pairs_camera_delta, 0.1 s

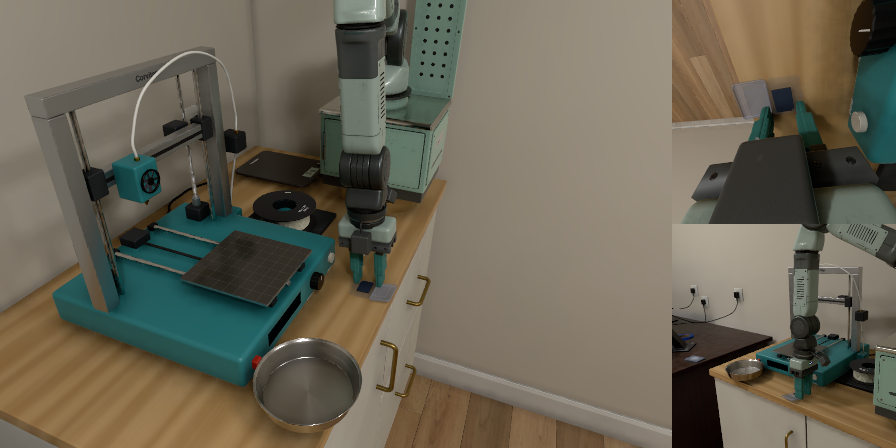R 62 99 882, 6 87 49, -93 -12 33, 33. Camera 558, 2 -85 -52

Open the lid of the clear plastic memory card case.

position x=+1 y=+1 z=+2 rotation rx=+0.4 ry=+0.2 rz=-0.3 grip=-12
